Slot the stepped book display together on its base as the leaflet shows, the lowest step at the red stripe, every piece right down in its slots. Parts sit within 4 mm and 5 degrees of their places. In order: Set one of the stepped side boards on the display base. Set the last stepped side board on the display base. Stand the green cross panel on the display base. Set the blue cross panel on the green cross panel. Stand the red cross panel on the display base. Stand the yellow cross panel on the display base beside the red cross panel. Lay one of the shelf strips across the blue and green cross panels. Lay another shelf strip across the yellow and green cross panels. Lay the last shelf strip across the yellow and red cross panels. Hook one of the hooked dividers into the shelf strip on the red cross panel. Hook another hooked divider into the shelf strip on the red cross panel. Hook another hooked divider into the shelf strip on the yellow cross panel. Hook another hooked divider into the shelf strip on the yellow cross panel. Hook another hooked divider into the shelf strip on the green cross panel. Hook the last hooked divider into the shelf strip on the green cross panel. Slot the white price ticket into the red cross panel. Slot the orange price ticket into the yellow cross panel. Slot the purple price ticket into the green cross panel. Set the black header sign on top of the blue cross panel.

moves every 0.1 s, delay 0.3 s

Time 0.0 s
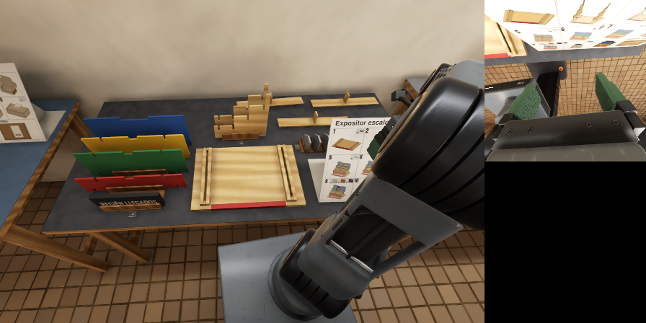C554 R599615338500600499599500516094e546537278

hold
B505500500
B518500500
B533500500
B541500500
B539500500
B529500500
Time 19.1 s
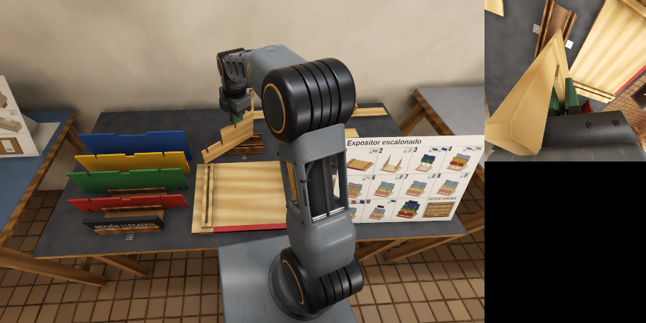C554 R495631382503600502565499424006e522548308

R483499475500481500500
R483499475501482499500
R483498475501482499500
R483499476500481500500
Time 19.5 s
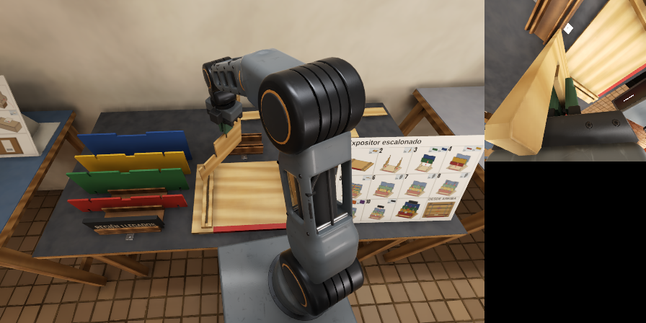C555 R488630371502600503584500446006e521545300

R484500476500481500500
R483501476500481500500
R483502475500482500500
R484504477501483500500
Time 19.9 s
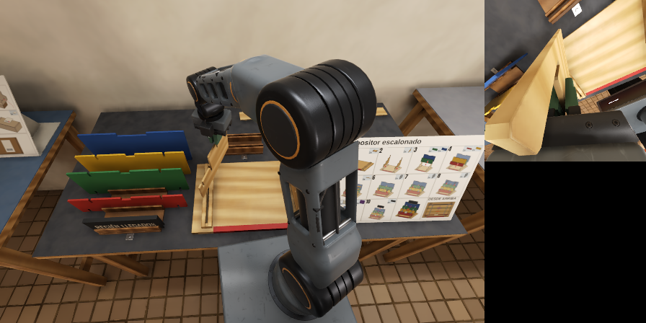C555 R481630362502600505595499469006e521543295

R486507480501485500500
R490511486500489500500
R494513492500494500500
R498510496
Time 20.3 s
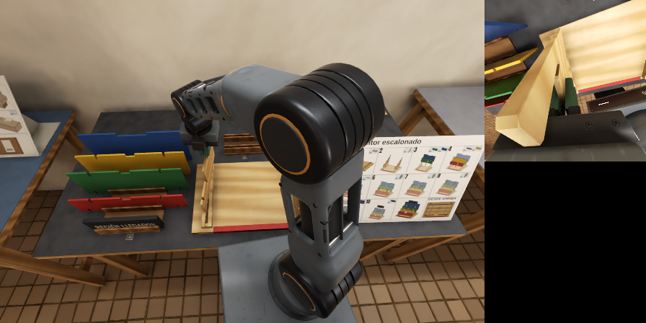C554 R473632350501600507600499499006e520541290

R500504499499499501500
R500501500
R500500500500500500500
hold
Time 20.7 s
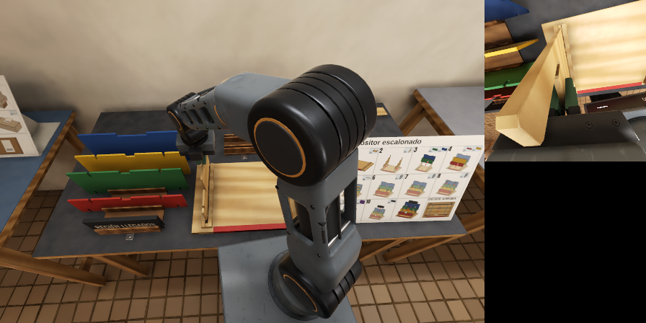C554 R472636348501600507600499505006e519541290

hold
hold
R500501501
R501503500
R501507500
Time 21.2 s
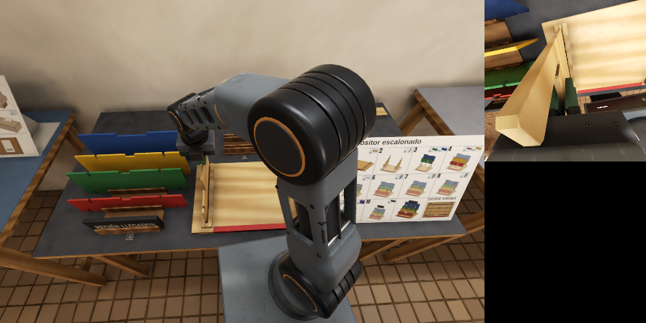C555 R471636348500600506600500505006e519542290

R500509499
R500508498
R500505497
R500505498498500500500
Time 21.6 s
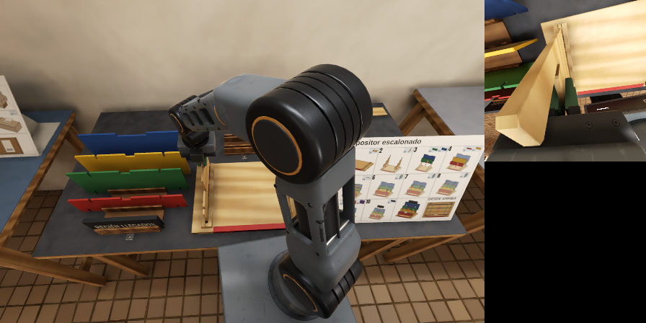C555 R472639348500600506600500505006e518542291

R500506501497500499500
R500507504497500499500
R500507505497500500500
R500506504497500500500
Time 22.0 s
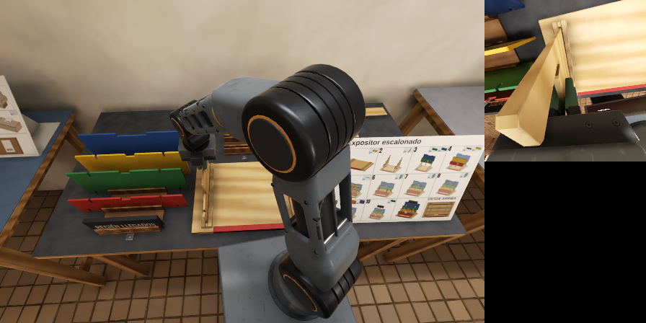C555 R472642347501600504600499505006e516543293

R500505502498500500500
R500503501
hold
hold
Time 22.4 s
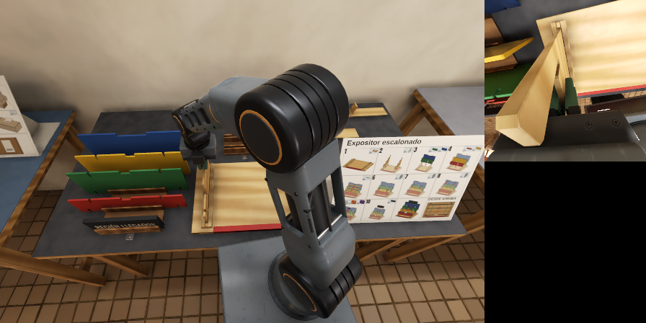C555 R472644349501600499600499505006e515545295

R500503500500500500518
hold
hold
hold
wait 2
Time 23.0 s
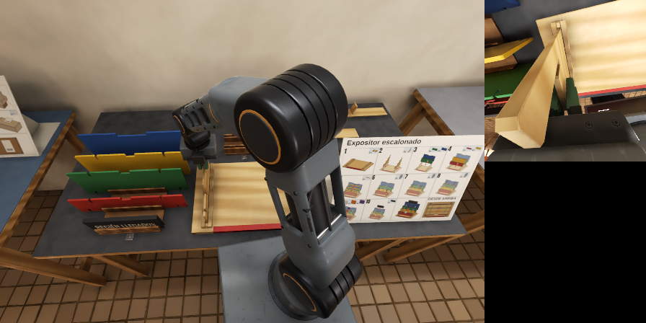C555 R472645349501600499600499505017e515545296

R500495500
R500486500
R500476500
R500467500
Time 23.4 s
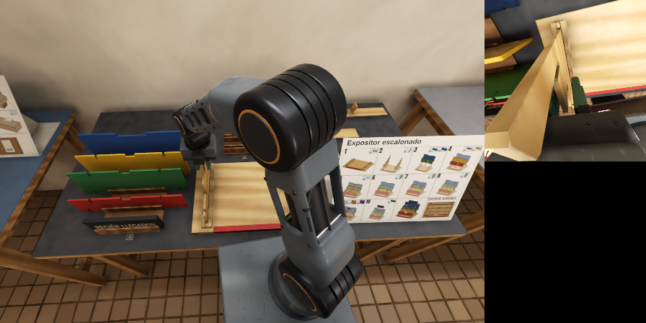C555 R472644349501600499600499505024e515545296

R499468500500501500500
R495476499500504500500
R489485499500508500500
R483492499500512500500
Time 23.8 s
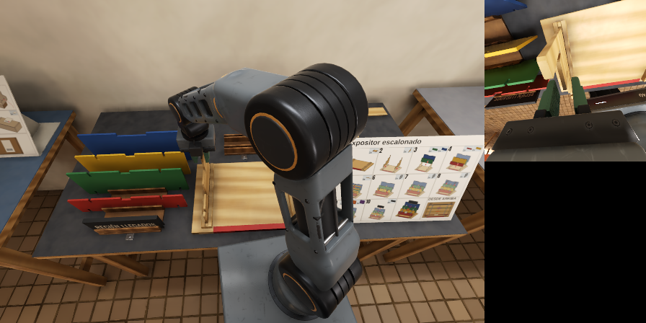C554 R471632349501600500600499504024e519542291

R479497499500515500500
R476500498500517500500
R475501498500518500500
R475503498500517500500
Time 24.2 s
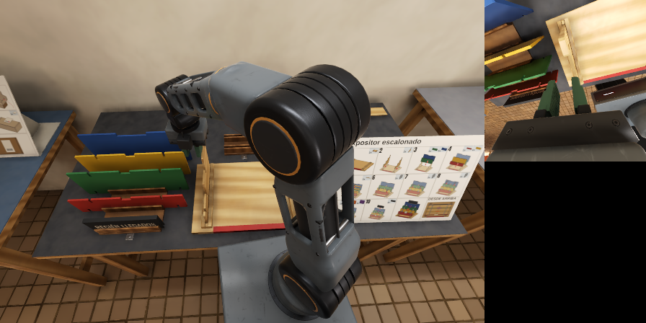C555 R464627348501600500599499487024e516543291

R475504498500517501500
R475504498500518501500
R475504498500518501500
R475505499500518500500
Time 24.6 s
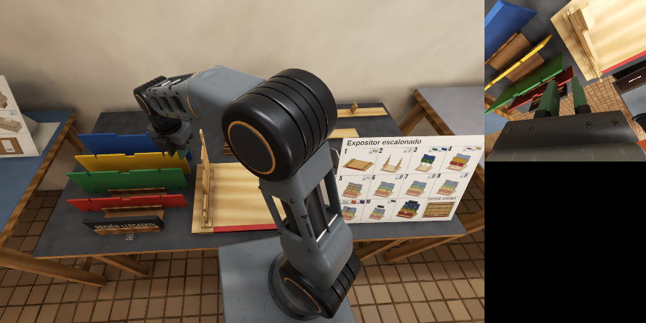C555 R453629348501600500592499461024e510546294

R476505498500518500500
R476504498500518500500
R475504498500517501500
R475505499500517501500
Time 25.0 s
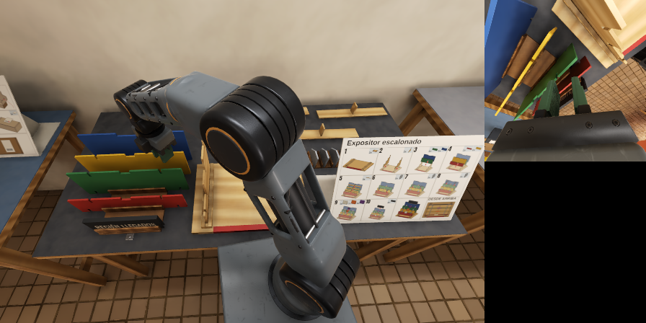C555 R442631347501600500577499437024e503550296

R475505498500518500500
R475504498501518500500
R475505498501518500500
R476505498500518500500
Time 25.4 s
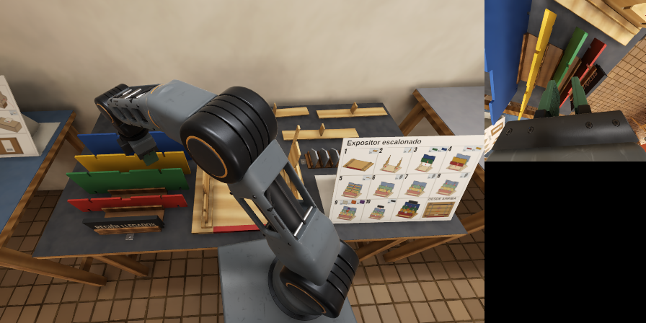C555 R432632346500600500560499420024e498554298

R476506499500517501500
R475507498500517501500
R476509498500517500500
R478511498500516500500
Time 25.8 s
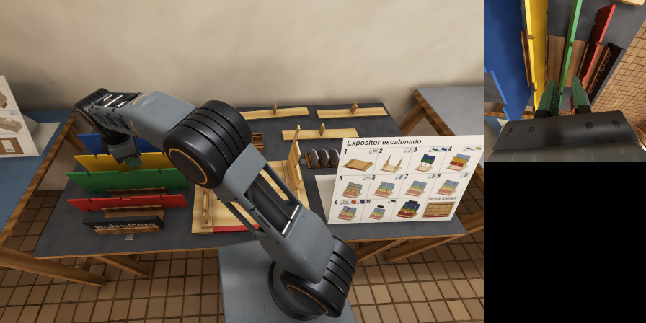C555 R420635345501600500533500406024e488563300

R482512499500513500500
R488513500500509500500
R493511500500505500500
R497507499
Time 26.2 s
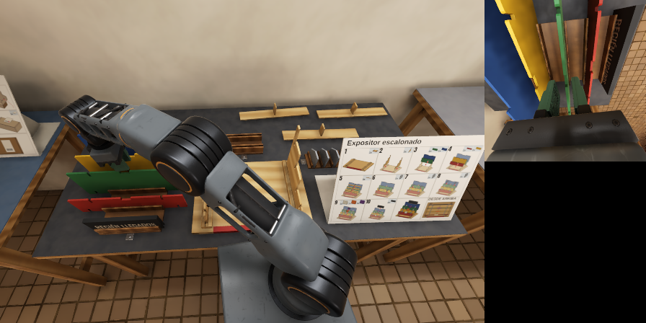C554 R410640345501600500509500400024e481572302

hold
hold
hold
hold
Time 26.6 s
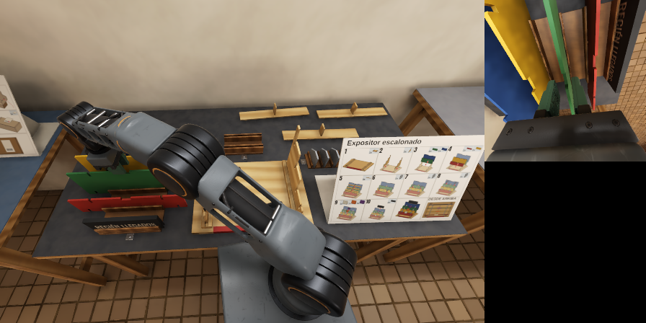C554 R408643344501600500505500400024e479575302

R500508500
R500517500501500501500
R500524500
R501525500
R500520501
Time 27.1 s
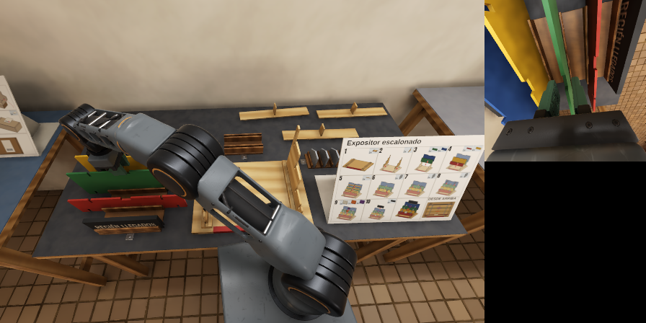C554 R408646344501600500505500400024e479575302

R500513501
hold
hold
R500500500
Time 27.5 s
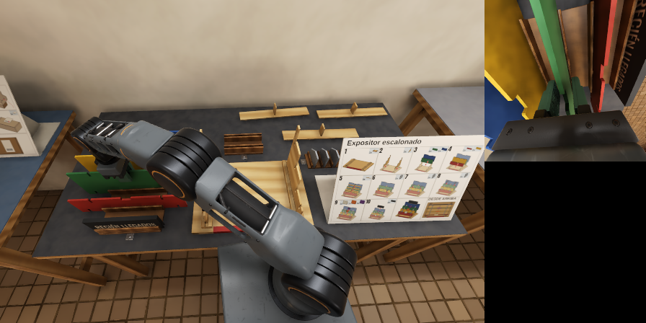C555 R408656345500600501505501400024e478578303

R500500500500500500476
hold
hold
hold
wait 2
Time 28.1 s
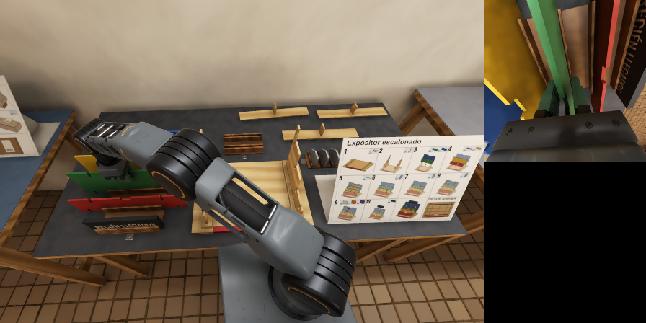C554 R408656345500600501505501400022e478578303

hold
hold
R500494500
R500485500
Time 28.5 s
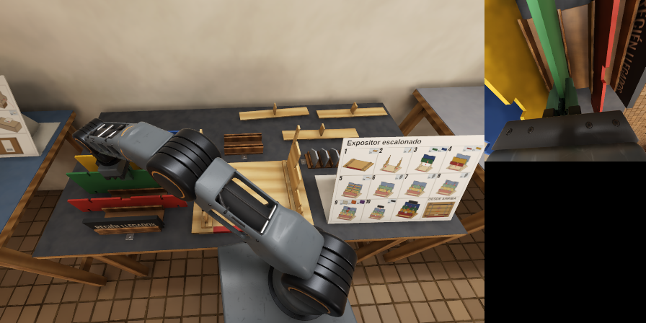C554 R408656345500600501505501400006e478578303

R501471499
R502457499
R507450498
R515449495
R525453492
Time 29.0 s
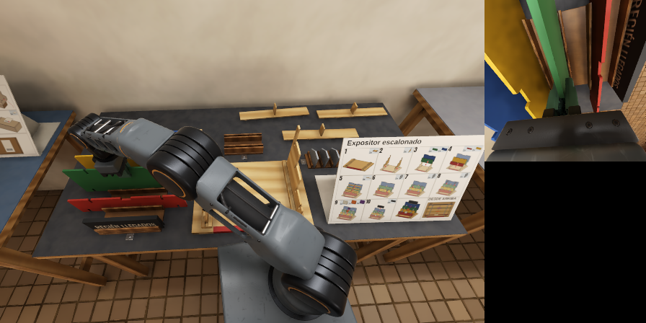C555 R409647344500600501505501400006e480574302

R535459490
R542466490
R547472490
R551478491
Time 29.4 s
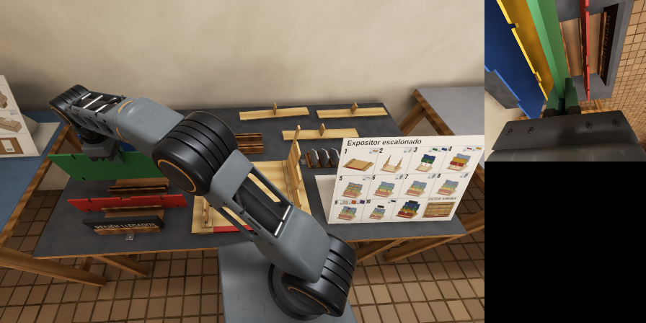C554 R417626342500600501505501400006e490559297

R553483492499500499500
R554486495
R555489497
R555490500
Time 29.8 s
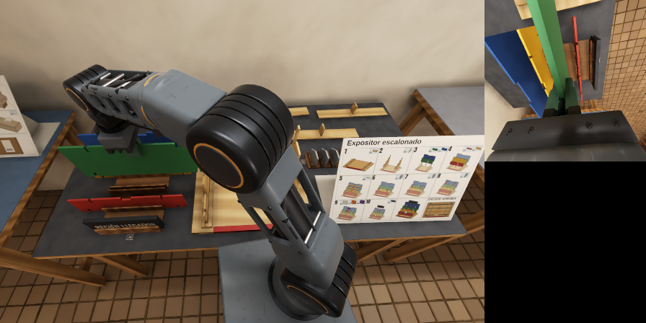C554 R438614338500600501505501400006e508545289

R555490502
R555491505
R555491508
R554492510
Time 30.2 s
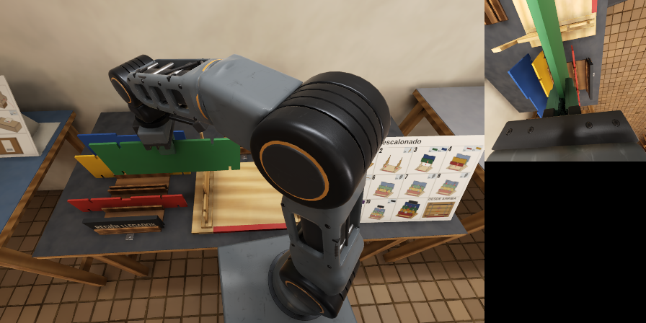C554 R462609337500600500505500400006e525538280

R554492513
R553494515
R551496517
R544501516
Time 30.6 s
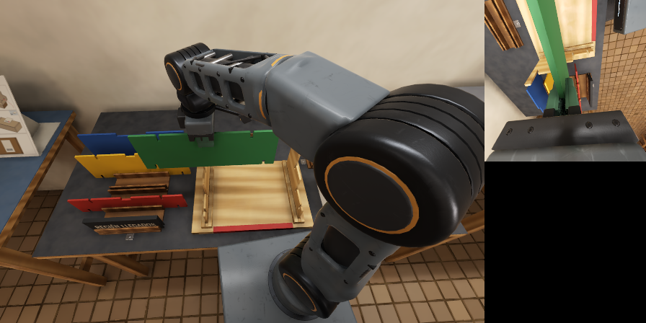C554 R485605340500600500505500400006e535536272

R532507513
R520517509
R508529504
R502533502
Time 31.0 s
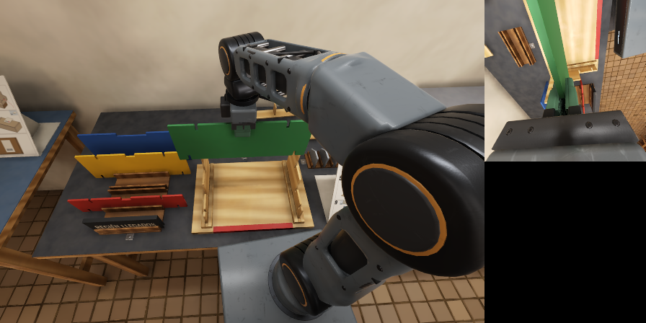C554 R504604346500600500505500400006e537536270

R500529501
R500519500
R500509499
R500503500
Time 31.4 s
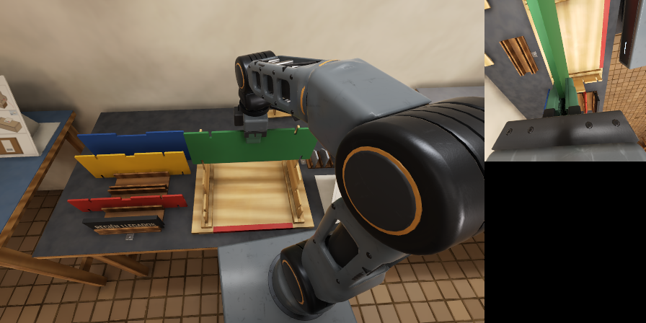C555 R509615348501600500505500400006e536536273

hold
hold
hold
R499500501
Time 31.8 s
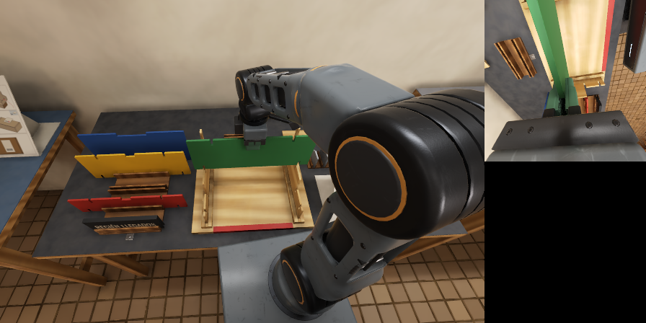C555 R509621348501600500505500400006e535536275

R499502502
R500505502
R500507501
R500510500
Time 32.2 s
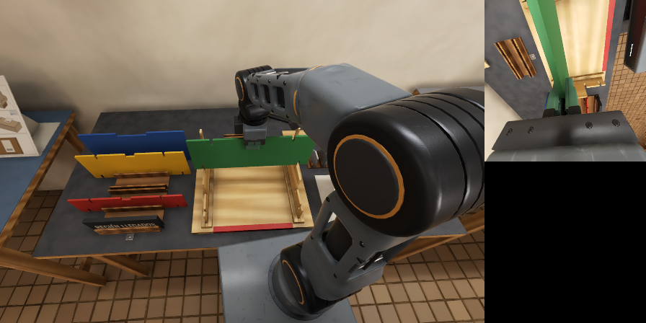C555 R509622349501600500505500400006e535536276

R500512500
R500511500
R500511500
R500513500
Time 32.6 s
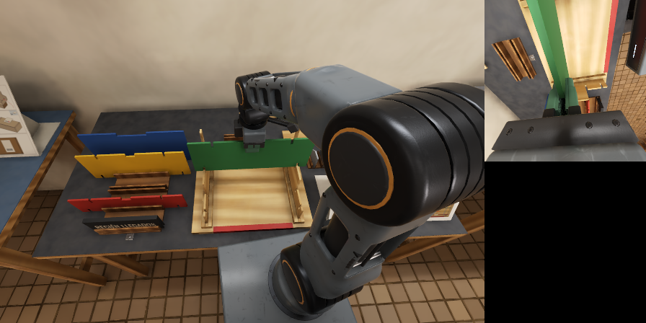C555 R509626349501600500505500400006e534537278

R500514500
R500511499
R500507499
R500503500
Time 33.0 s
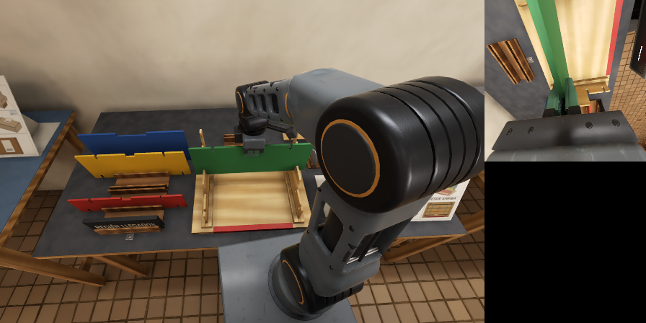C555 R509632349501600500505500400006e533537281

hold
hold
R500501500500500500518
hold
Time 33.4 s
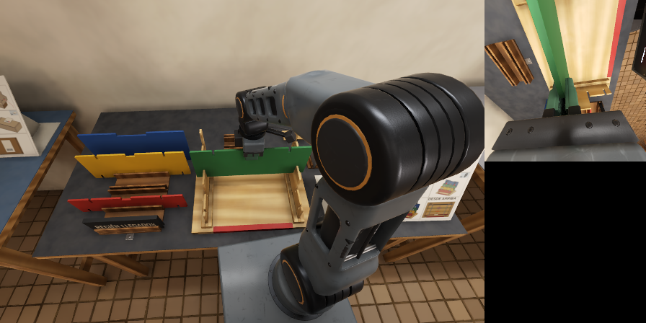C554 R509634349500600500505500400006e533537282

hold
hold
hold
hold
R501495500
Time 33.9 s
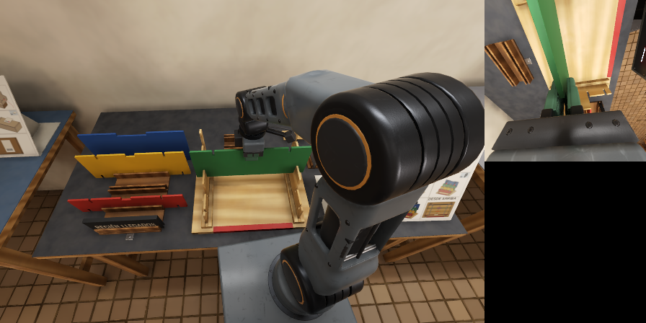C555 R509634349500600500505500400019e533537282

R501486500
R500475500
R499467500
R494467501500499501500
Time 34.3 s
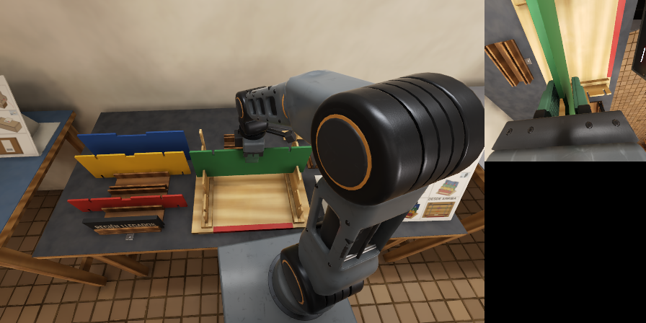C555 R509632349500600500505500400024e533537280

R486474504500499502500
R473483509499500504500
R460490513499501506500
R452495515500500507500
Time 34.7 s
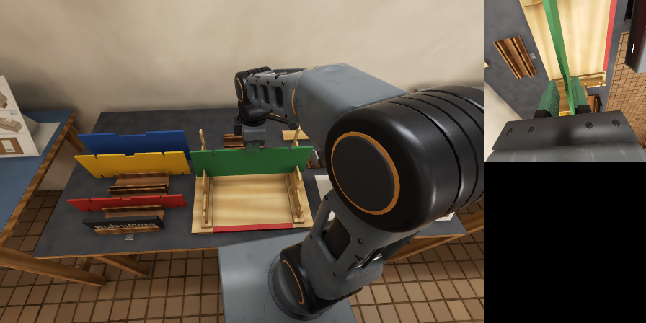C554 R508620349500600500506500400024e535536276

R449499516500500508500
R447501516499500508500
R447503516499500508500
R447504516500500508500
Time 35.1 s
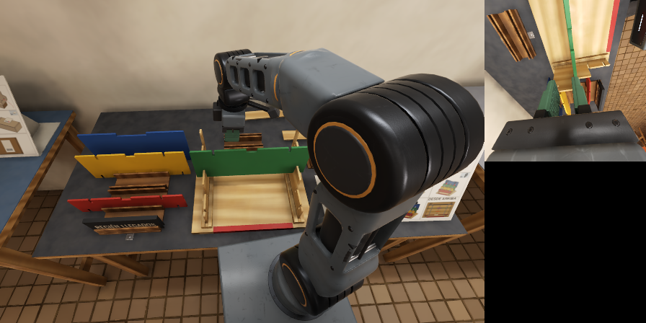C554 R489615355491600499506500400024e529538285

R448505516500500509500
R448505517500500509500
R448505517500501508500
R447506516500501508500
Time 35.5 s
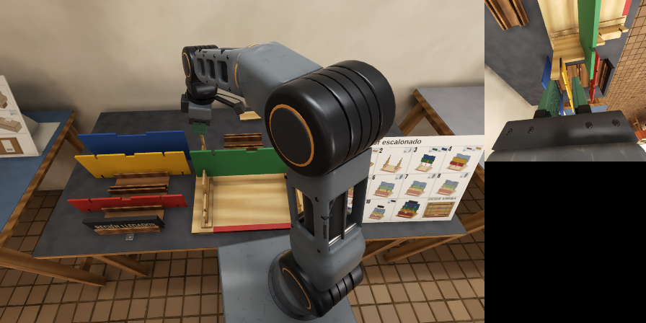C554 R466616362479598498506499400024e519543296

R448508516500500509500
R449510517500500509500
R449512517500500508500
R452516516500500508500
